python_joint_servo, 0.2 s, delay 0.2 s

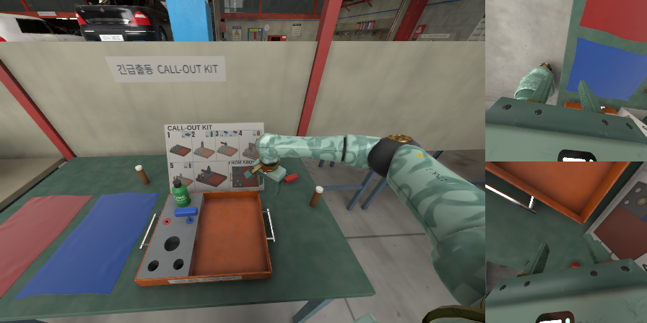R joints 89 43 -95 89 106 -98 -39, 541 -277 83, 6 -12 -99, 89 45 0, 70. L joints 62 75 -37 106 140 -140 -29, 422 444 232, 0 0 -100, 94 -34 0, 50. Torso joints 311. Base. Head -20 38. Camera 158 -29 560, 74 -27 -62, -34 -94 0
right.servo_j([1.561, 0.759, -1.666, 1.554, 1.854, -1.706, -0.683])
right.gripper.move(0.070)
left.servo_j([1.075, 1.305, -0.651, 1.850, 2.440, -2.448, -0.514])
left.gripper.move(0.050)
torso.move(0.311)
base.move(0.000, 0.000, 0.000)
head.move(-0.344, 0.663)

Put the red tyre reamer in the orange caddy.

right.servo_j([1.457, 0.946, -1.611, 1.632, 1.412, -1.457, -1.364])
